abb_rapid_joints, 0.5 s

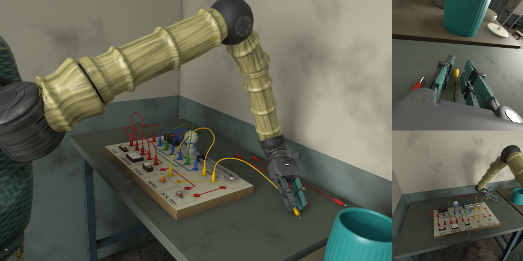R joints 122 30 -7 87 -63 -78 -27, 603 -693 35, -62 -57 -54, -67 74 0, 26. Torso joints 573. Base. Camera -362 -818 566, 85 42 -33, 46 -89 5
MoveAbsJ [122.0,29.7,-6.7,86.8,-63.3,-77.8,-27.1], vmax, fine, tool0;
g_MoveTo 25.8;
Set_torso [573.4];
Set_base [0.0,0.0,0.0];

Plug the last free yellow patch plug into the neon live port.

MoveAbsJ [122.1,29.7,-6.7,86.8,-63.3,-77.8,-27.1], vmax, fine, tool0;
g_MoveTo 0.0;
